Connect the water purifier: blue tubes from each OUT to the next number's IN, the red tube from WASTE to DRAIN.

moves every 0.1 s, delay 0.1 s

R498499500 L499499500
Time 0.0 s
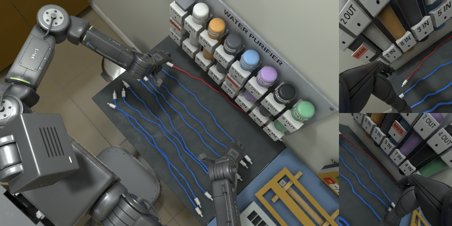C575 R553781287500600500563500578080t513490603i518589604m503590605r489590602l476588586e536717195 L493781371500600500437500422081t513510603i518411604m503410605r489410602l476412586e410713377

L499500499
L502501494500503499500
R499499499 L506503484500507498500e502512498
L512504473500512497500e503522496
L517504463500517496500e505532493
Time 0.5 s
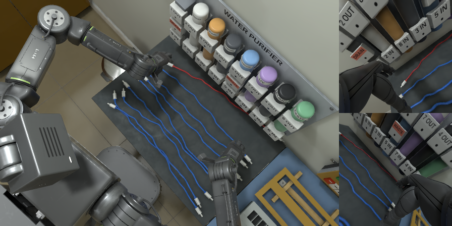C575 R553781287500600500563500578080t513490603i518589604m503590605r489590602l476588586e536717195 L495782367501600500433501426081t513510603i518411604m503410605r489410602l476412586e410716377

L521503454500521493500e504540490
L523500448501523490500e502548486
L524495446502524487500e500555481
L523489449504523485500e497561474
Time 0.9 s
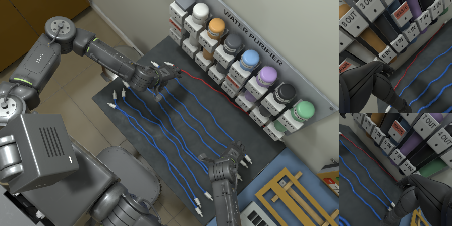C575 R553781287500600500563500578080t513490603i518589604m503590605r489590602l476588586e536717195 L502783353507600499419506442081t513510603i518411604m503410605r489410602l476412586e412727374

L520483457506519482500e493566467
L515479469509514481500e487568460
L507478486512508481500e482567453
L497480506514501483500e476564446
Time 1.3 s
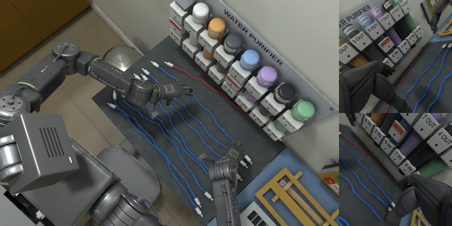C575 R553781287500600500563500578080t513490603i518589604m503590605r489590602l476588586e536717195 L511777336529596503410529466081t513510603i518411604m503410605r489410602l476412586e408755359

L485487525517493486500e471559439
L470497541519486492500e466553434
L453509553521481499500e463544430
L437520560522478507500e461535428
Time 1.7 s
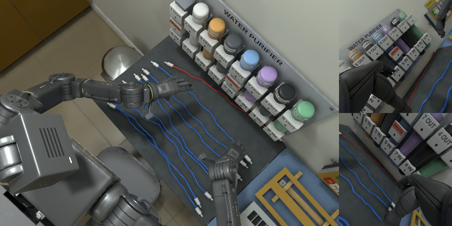C575 R553781287500600500563500578080t513490603i518589604m503590605r489590602l476588586e536717195 L506772346542588524419548467081t513510603i518411604m503410605r489410602l476412586e397774338

L421530561521476515500e460526428
L409535555520476521500e462517431
L402537546518477526500e464510435
L401534536516479529500e468503441
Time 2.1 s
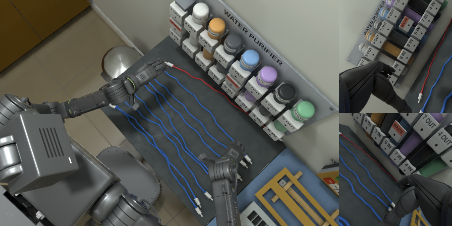C575 R553781287500600500563500578080t513490603i518589604m503590605r489590602l476588586e536717195 L482781366521584551421545458081t513510603i518411604m503410605r489410602l476412586e385781319

L406530526513481529500e473498448
L416523517510485527500e477495457
L430517510507488524500e483495466
L448511506505492518500e488496475
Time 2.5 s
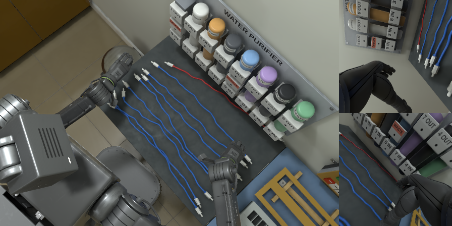C575 R553781287500600500563500578080t513490603i518589604m503590605r489590602l476588586e536718195 L448791377481574564420526446081t513510603i518411604m503410605r489410602l476412586e374781301

L468506503503495512500
L485502501
hold
hold
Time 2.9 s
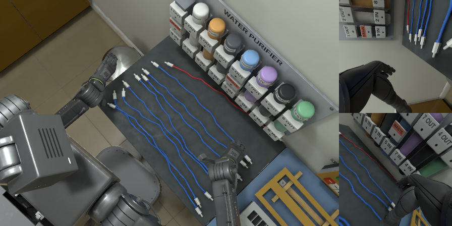C575 R553781287500600500563500578080t513490603i518589604m503590605r489590602l476588586e536718195 L433794379464567566420515442081t513510603i518411604m503410605r489410602l476412586e370779294

hold
hold
L498500500
L497500499
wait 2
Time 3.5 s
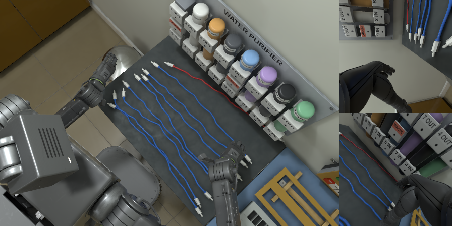C575 R553781287500600500563500578080t513490603i518589604m503590605r489590602l476588586e536718195 L433794379464566566420514441081t513510603i518411604m503410605r489410602l476412586e370779294

L499499500
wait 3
Li499500500m500507500r500502500
Li497500500m500525495r500521501l501508504
Li496500500m501545478r501546487l503534504
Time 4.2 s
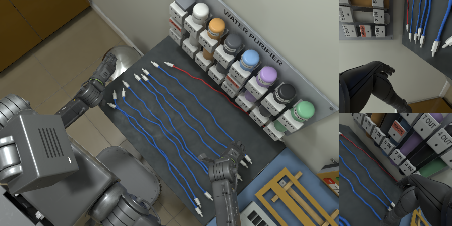C575 R553781287500600500563500578080t513490603i518589604m503590605r489590602l476588586e536718195 L433794379464566566420515441081t513510603i518411604m503412605r489410602l476412586e370779294

Li496500500m502544461r502550465l506553486
Lm501527463r502534454l505544465
Lm501509479r501512467l502522463
Lm501501493l500503478
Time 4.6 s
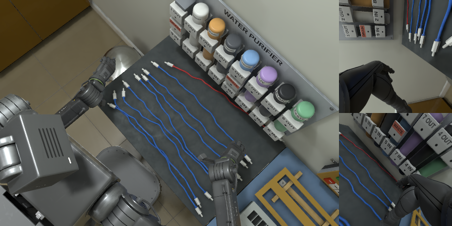C575 R553781287500600500563500578080t513490603i518589604m503590605r489590602l476588586e536718195 L433794379464566566420515441061t513511603i513412604m505463567r491466564l482467566e370779294

Lm500500498r500500496l500500491
Ll501500496
R497501503501499499500 Ll501500498
R495505509502498498500
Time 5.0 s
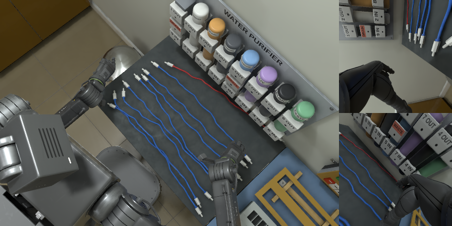C575 R553781287500600500563500578080t513490603i518589604m503590605r489590602l476588586e536718195 L433794379464566566420515441060t513511603i513412604m505463563r491466556l482468551e370779294

R491511518505496496500
R487516526507495493500e492545510
R482520534510495491500e485559513
R478521540512496489500e476569517
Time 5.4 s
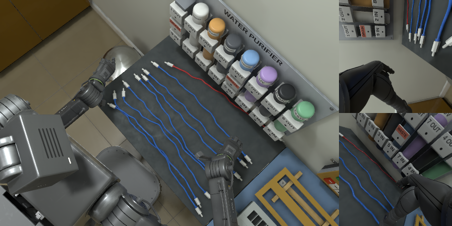C575 R551785292504600505560494580080t513490603i518589604m503590605r489590602l476588586e535726198 L433794379464566566420515441060t513511603i513412604m505463563r492466556l482468551e370779294

R474520543514497488500e467573521
R471517543514500487500e457574524
R469514540514503487500e447572526
R470509535512506487500e440565527
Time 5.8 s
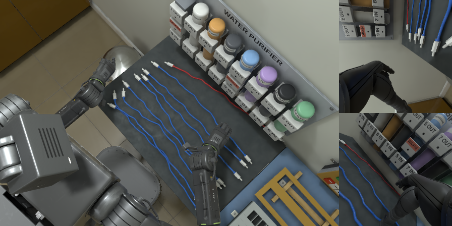C575 R543792308517596520554474580080t513490603i518589604m503590605r489590602l476588586e524751205 L433794379464566565420514441060t513511603i513412604m505463563r492466556l482468551e370779294

R472505529510508488500e438555527
R475502523508509490500e440543525
R479500516506509492500e446532522
R484499510504508494500e457521517
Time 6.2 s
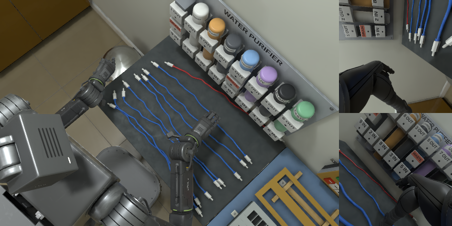C575 R534794319533590530556456571080t513490603i518589604m503590605r489590602l476588586e504772214 L433794379464566565420515441060t513511603i513412604m505463563r492466556l482468551e370779294

R490498506502506495500e471513512
Re484506507
hold
hold
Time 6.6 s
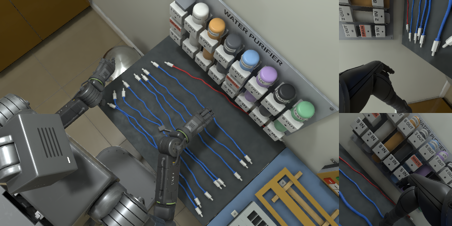C575 R530794322541586530558450565080t513490603i518589604m503590605r489590602l476588586e492778219 L433794379464566565420515441060t513511603i513412604m505463563r492466556l482468551e370779294

hold
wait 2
R498499499
hold
hold
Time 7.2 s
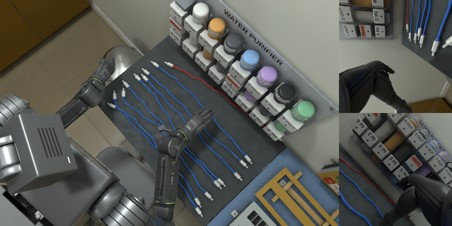C575 R530794322541586530558450565080t513490603i518589604m503590605r489590602l476588586e491778219 L433794379464566565420515441060t513511603i513412604m505463563r492466556l482468551e370779294

hold
Rt501500500i500501500
Rt520513502i501508497m500504499r500501500
Rt544538495i502516491m500514497r499508497l499502499
Rt549562479i504529480m500527490r498517492l496507495
Rt526575463i504526479m500529487r497521488l492512490
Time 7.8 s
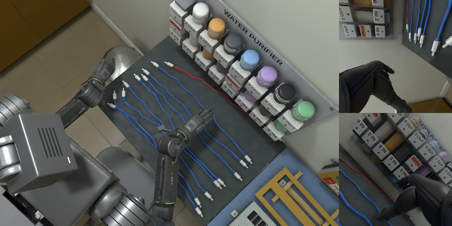C575 R530794322541586530558450565076t544510604i519598600m503599604r489594601l476589585e491778219 L433794379464566566420515441060t513511603i513412604m505463563r492466556l482468551e370779294

Rt496564464i503516485m500524484r497522485l492512489
Rt484539476m500512490r498513490
Rt488517489i500499501m500504496
Rt495501501i496487513m500490508r500498501
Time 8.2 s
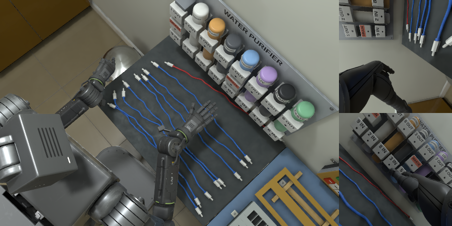C575 R530794322541586530558450565029t557580565i522619583m503626588r486618586l468600576e491778219 L433794379464566565420515441060t513511603i513412604m505463563r492466556l482468551e370779294

Rt495488508i492460524m500452518r501476514l500491506
Rt487476511i492435521m501419497r503435509l505458513
Rt477466506i496438510m502425469r505421477l512435493
Rt472465496i499461500m502457460r505442459l512445472
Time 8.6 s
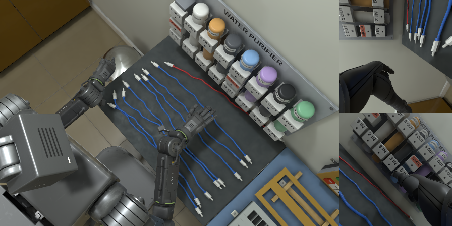C575 R530794322541586530558450565000t546574572i514583606m503579605r487591600l469588583e491778219 L433794379464566566420515441060t513511603i513412604m505463563r492466556l482468551e370779294

Rt481475495i501484498m501488475r503478463l512473467
Rt488485495i500496499l506495480
Rt495494498m500500495r500499494l501499491
Ri500497499m500500497r500500496 B501498497
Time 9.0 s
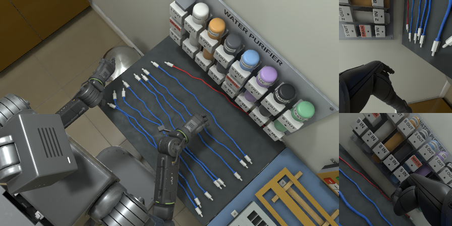C575 R530794322541586530558450565000t521540569i514545606m505537566r492534559l481533555e491778219 L433794379464566566420515441060t513511603i513412604m505463563r492466556l482468551e370779294

Rt499499499i500497499 B505491486
Rr500501499 B512480469
B517470455
B518467451
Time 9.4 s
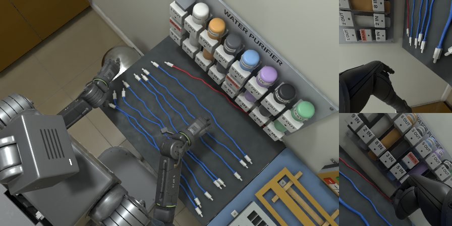C575 R535793317543586528560450562000t518537568i515540604m505537563r492534555l481533550e494778216 L441794378467567567418515445060t513511603i513412604m505463563r492466556l482468551e376779296

B515473460
B508486478
hold
R490495503500500499500
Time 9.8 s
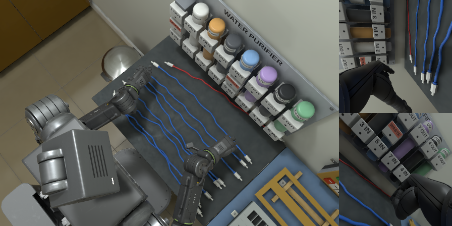C575 R558795300544587523568451554000t518537567i515539604m505537563r492534556l481533550e501778205 L471794371474566571412514455060t513511603i513412604m505463563r492466556l482468551e393779298

L495500502500500499500
R503501499
hold
hold
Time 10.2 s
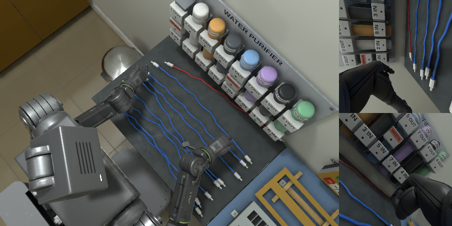C575 R554794301545586523567450555000t518537567i515539604m505537563r492534556l481533550e501778205 L468794372475566570412515454060t513511603i513412604m505463563r492466556l482468551e393779298

hold
hold
hold
hold
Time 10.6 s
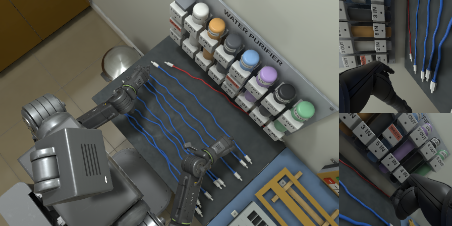C575 R555794301545586523567450555000t518537567i515539604m505537563r492534556l481533550e501778205 L468794372475566570412515454060t513511603i513412604m505463563r492466556l482468551e393779298

hold
R503504504501500499500
R507509509502500498500
R512516516504500497500
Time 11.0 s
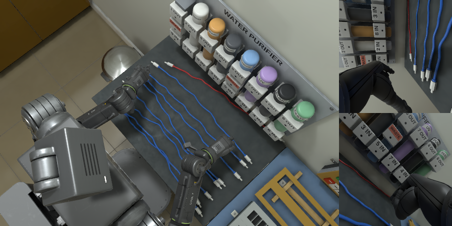C575 R556795302545586524567450554000t518537567i515539604m505537563r492534556l481533550e501778206 L468794372475566570412515454060t513511603i513412604m505463563r492466556l482468551e393779298

R516522521505500496500
R522528526506500494500
R526532531507500493500e498506537
R529536535508500493500e508502541
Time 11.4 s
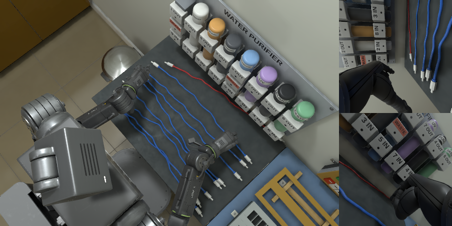C575 R561802308549583528565444552000t518537567i515539604m505537563r492534556l481533550e500780212 L468794372475566570412515454060t513511603i513412604m505463563r492466556l482468551e393779298

R530536538508500494500e523497544
R531530539507500495500e535491544
R532521537e535487546
R531511532503500498500
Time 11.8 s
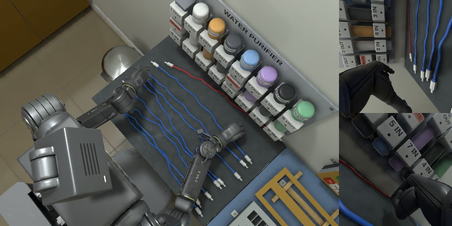C575 R572814322555576535560435546000t518537567i515539604m505537563r492534556l481533550e506779228 L468794372475566570412515454060t513511603i513412604m505463563r492466556l482468551e393779298

R527505527
R521502521
R515501515
R510501510
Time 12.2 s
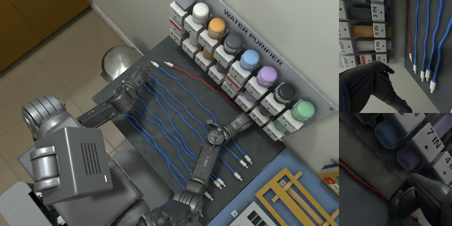C575 R584818333557574537559432544000t518537567i515539604m505537563r492534556l481533550e515773244 L468794372475566570412515454060t513511603i513412604m505463563r492466556l482468551e393779298

R508502507
R505504504
R503505502
R499504499
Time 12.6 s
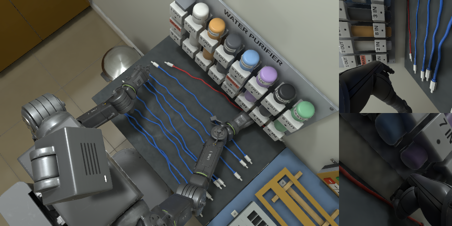C575 R586818335557574537559432544000t518537567i515539604m505537563r492534556l481533550e517771247 L468794372475566570412515454060t513511603i513412604m505463563r492466556l482468551e393779298

R497502497
R493501495
R490500493
R486500490
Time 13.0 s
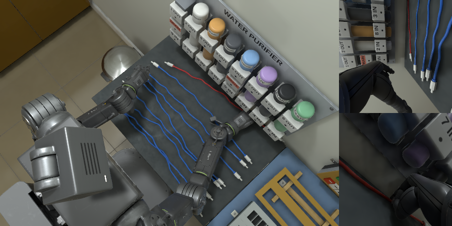C575 R585820335557574537559433544000t518537567i515539604m505537563r492534556l481533550e516772246 L468794372475566570412515454060t513511603i513412604m505463563r492466556l482468551e393779298

R484499488499500500500
R481499486498499501500i500501500e491509478
R480499485496499502500e494508476
R478499485495499504500i500502501e494507476
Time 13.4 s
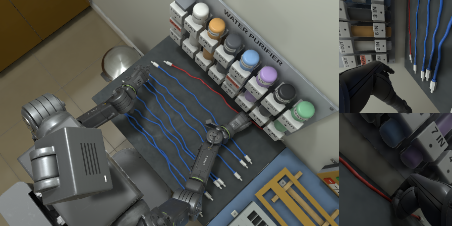C575 R579820331556575536559434546000t518537567i515539604m505537563r492534556l481533550e513776239 L468794372475566570412515454060t513511603i513412604m505463563r492466556l482468551e393779298

R477499485494500504500i500501500e493507477
R476499485494500505500i500502501e491506479
R477499485494500504500i500501500e487506481
R479499486494500504500e487505484
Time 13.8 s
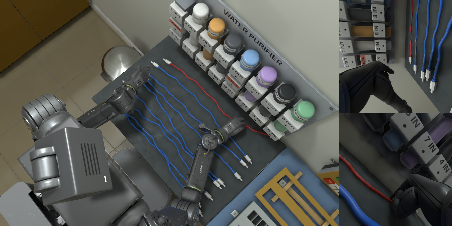C575 R572820326552579531562440550000t518537567i515539604m505537563r492534556l481533550e511777232 L468794372475566570412515454060t513511603i513412604m505463563r492466556l482468551e393779298

R481499487495500503500
R484499488495500503500
R487499491496499502500i500501500
R492500494
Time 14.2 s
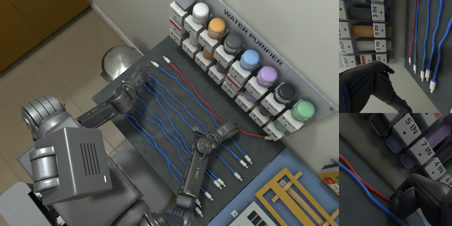C575 R565820321549584526565446553000t518537567i515539604m505537563r492534556l481533550e507779227 L468794372475566570412515454060t513511603i513412604m505463563r492466556l482468551e393779298

hold
Ri499500500
Ri499501500
R499499499i499502501
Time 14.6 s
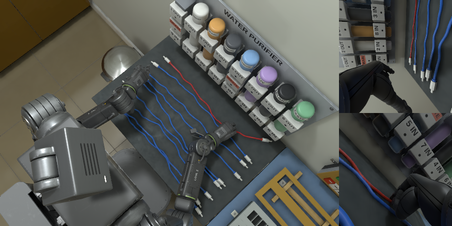C575 R563820320548585524565448555000t518537567i515538604m505537563r492534556l481533550e506779225 L468794372475566570412515454060t513511603i513412604m505463563r492466556l482468551e393779298

hold
hold
hold
hold
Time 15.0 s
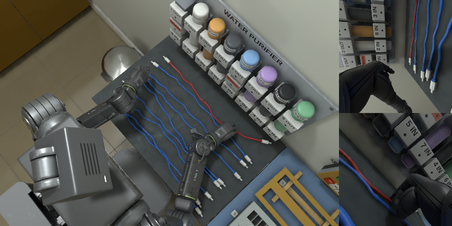C575 R563820320548585524565448555000t518537567i515539604m505537563r492534556l481533550e506779225 L468794372475566570412515454060t513511603i513412604m505463563r492466556l482468551e393779298

hold
hold
hold
R504499495
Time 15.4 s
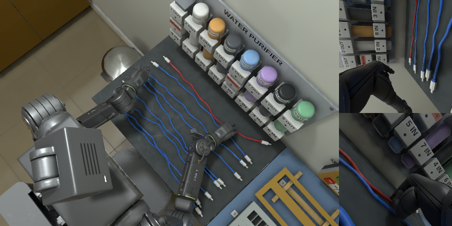C575 R563820320548585524565448555000t518537567i515540604m505537563r492534556l481533550e506779225 L468794372475566570412515454060t513511603i513412604m505463563r492466556l482468551e393779298

R509499490
R515499484
R520499480499500500500
R525499477496501500500
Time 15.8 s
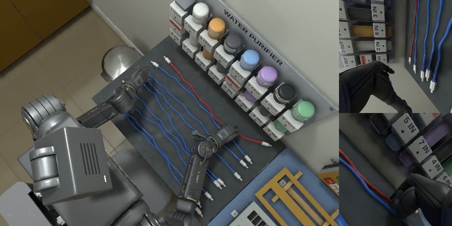C575 R566820317548585524565448555000t518537567i515540604m505537563r492534556l481533550e508779223 L468794372475566570412515454060t513511603i513412604m505463563r492466556l482468551e393779298

R529499475493501500500
R530499475490500500500i500501500
R528499476490500499500e525488488
R525499479490500499500
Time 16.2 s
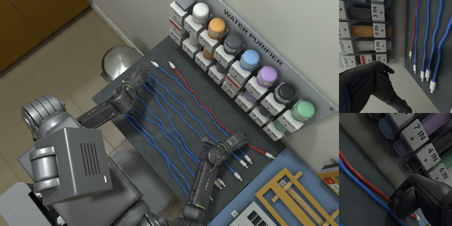C575 R577820307548586516565453559000t518537567i515539604m505537563r492534556l481533550e516775217 L468794372475566570412515454060t513511603i513412604m505463563r492466556l482468551e393779298

R521499482492500499500
R517499486494500500500i500501500
R511499489495501500500
R506499493i500501500
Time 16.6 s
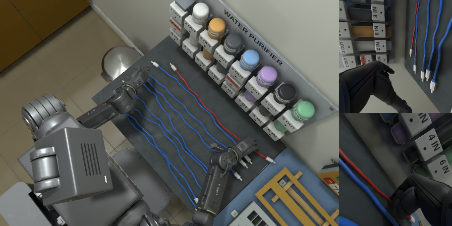C575 R585820301548587508565458564000t518537567i515538604m505537563r492534556l481533550e521772214 L468794372475566570412515454060t513511603i513412604m505463563r492466556l482468551e393779298

Ri500501500
Ri499502501
hold
Ri500501501
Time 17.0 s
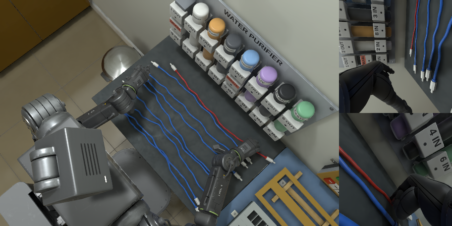C575 R586820300548587506565459564000t518537567i515538604m505537563r492534556l481533550e522772214 L468794372475566570412515454060t513511603i513412604m505463563r492466556l482468551e393779298

Ri500501500
Ri500501500
R499494500e501494500 L499494500e500495500
R499485500i500499500e501486500 L499486500e500486500
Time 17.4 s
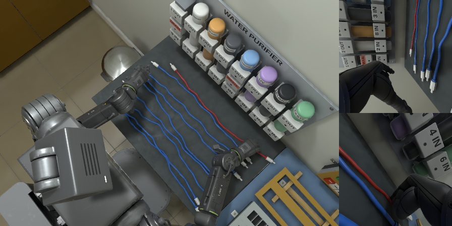C575 R586820300548587506565459564000t518537567i515540604m505537563r492534556l481533550e522771214 L468794372475566570412515454060t513511603i513412604m505463563r492466556l482468551e393779298

R499476500e501478500 L499477500e500478500
R499473499i500499500e500474500 L499473499e500475500
R499474499i500501500e500474500 L499474499e500474500
R500481499e499480501 L499481499e500479500
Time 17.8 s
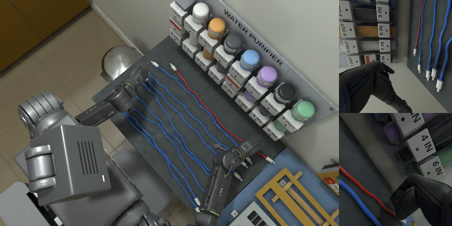C575 R586813300548587506565459564000t518537567i515539604m505537563r492534556l481533550e522765214 L468787372475566570412515454060t513511603i513412604m505463563r492466556l482468551e393773298

L499490500
hold
hold
R499498500
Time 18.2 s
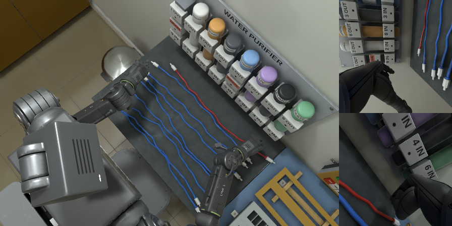C575 R586808300548587506565460564000t518537567i515538604m505537563r492534556l481533550e522760214 L468783372474566570412515454060t513511603i513412604m505463563r492466556l482468551e393768298

hold
Ri500501501
Rt500500501
Rt499500510i498510503
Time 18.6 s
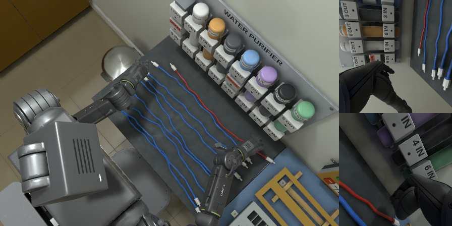C575 R586808300548587506565459564000t518537567i515539604m505537563r492534556l481533550e522760214 L468783372475566570412515454060t513511603i513412604m505463563r492466556l482468551e393768298

Rt497491526i497527504
Rt496470535i498541501
Rt496456526i500540497l501500500
Rt497461511
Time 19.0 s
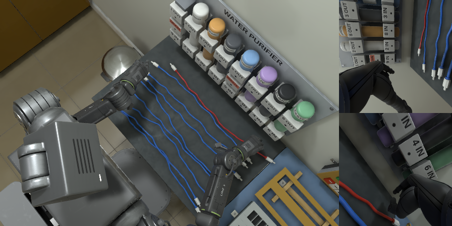C575 R586808300548587506565459564018t515522599i512569608m505537563r492534556l481533550e522760214 L468783372475566570412515454060t513511603i513412604m505463563r492466556l482468551e393768298

hold
Rt500491498
hold
Rt500498500
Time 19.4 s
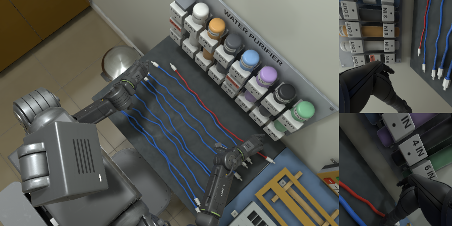C575 R586808300548587506565459564059t513491603i513589604m505537563r492534556l482533550e522760214 L468783372475566570412515454060t513511603i513412604m505463563r492466556l482468551e393768298

hold
hold
R496499497498500500500t500509501i499496501 L500502499500499500500t500496501i500504501e501500502
R494498493496501499500t500515501i499491501 L502505498499498501500t500491501i500510501e502501505
R490497487492502499500t500515501i500490501 L504509497499497501500t500489501i500512501e503501510
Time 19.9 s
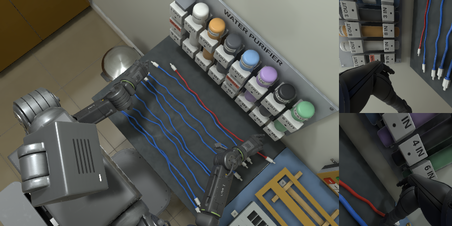C575 R585808299548587505565460564055t513494604i513586605m505537563r492534556l482533550e522760214 L468783372474566570413515454057t513509604i513416605m505463563r492466556l482468551e393768298

R486496482488502498500t500513500i500488500 L505513497498496502500t500487500i500509499e505502513
R482494476484503498500t500513500i500488500 L507518496498494503500t500488500i500509499e509503514
R478493471481504497500t500513500i500487500 L509522496498493503500t500488500i500510500e513504514
R474494466480505495500t500512500i500487500 L511526495498493503500t500487500i500513500e515504513
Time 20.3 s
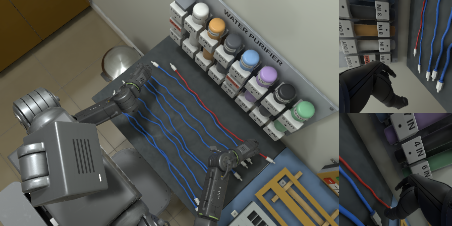C575 R579806291551585488567470568027t513513604i513569605m505537563r492534556l482533550e521760209 L471789370467567567416511447032t513492604i513431605m505463563r492466556l482468551e396769303

R471497462480505492500t500501500i500494500 L512529494499494502500t500489500i500512500e517504507
R469499459482504488500t500503499i500495499m500500499r500500499l500500499e479504479 L512532493499495501500t500491500i500505500e518503500
R470503459483503487500t500499500i500498500m501500500r500499500l500500499e466508480 L513534493500495500500t500499500i500503500e520503496
R477510467483504492500t500503500i500496500m501500500r500499500l501500500e463512492 L512535496499494501500t500498499i500506499m500500499r500500499l500500499
